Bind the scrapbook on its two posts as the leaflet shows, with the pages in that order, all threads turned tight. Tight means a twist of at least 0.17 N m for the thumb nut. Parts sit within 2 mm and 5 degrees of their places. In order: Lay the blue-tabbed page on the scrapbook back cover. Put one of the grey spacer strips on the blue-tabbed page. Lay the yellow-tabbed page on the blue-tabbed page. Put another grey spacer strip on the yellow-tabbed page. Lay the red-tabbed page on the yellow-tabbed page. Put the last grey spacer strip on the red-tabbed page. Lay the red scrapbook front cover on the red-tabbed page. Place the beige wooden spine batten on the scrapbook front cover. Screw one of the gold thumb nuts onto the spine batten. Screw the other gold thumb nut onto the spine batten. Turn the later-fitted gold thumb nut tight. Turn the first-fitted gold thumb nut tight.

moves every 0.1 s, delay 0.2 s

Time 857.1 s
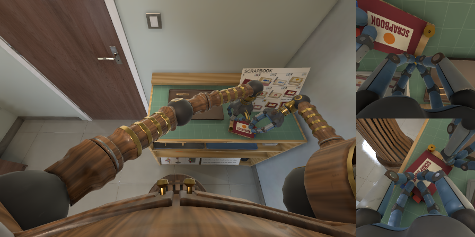C560 R620701348429564472517554583017t500482679i518499679m500518679r482500679e649626269 L594700368500600500420500441006t500512677i514500678m500486677r485501677e500613323

L499502499500547500500i481500488m500518489r519499489
L499502499500547501500t500489493i480500487m500519487r520499487e506491500
L499502499500547500500i479500486m500520487r521499487
L498502499500547500500t500488492i478500485m500521486r522499486
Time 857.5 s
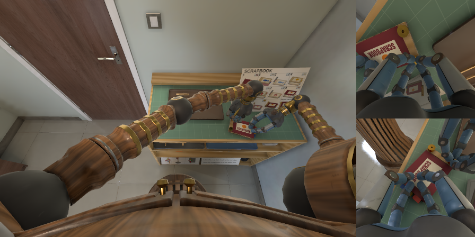C560 R620701348429564472517554583017t500482679i518499679m500518679r482500679e649626269 L594700368500600500400500509006t500512677i514500678m500487677r485501677e500611325

L498502499500548500500t500487491i476500484m500522485r523499485
L499502499500548500500t500486491m500523484r524499484
L499502499500547500500t500485490i474500482m500524483r525499483e504494499
L499503499500547500500m500525482r526499482
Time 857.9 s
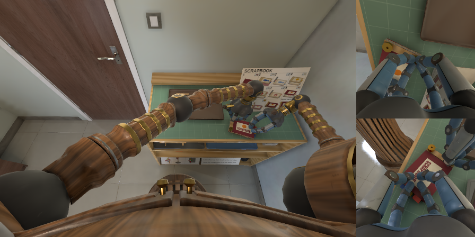C560 R620701348429564472517554583017t500482679i518499679m500518679r482500679e649626269 L593700368500600500432500573006t500512676i514500677m500487677r485501677e500610326

Rm494507503 L499503499500547500500t500484489i472500480m500526481r527499481
L499503499500547500500t500483489m500527481r528499481
L499503499500548499500t500482488i471500479m500528480r529499480e502495501
Rr485512506 L499503499500548499500i470500478m500529479r530499479
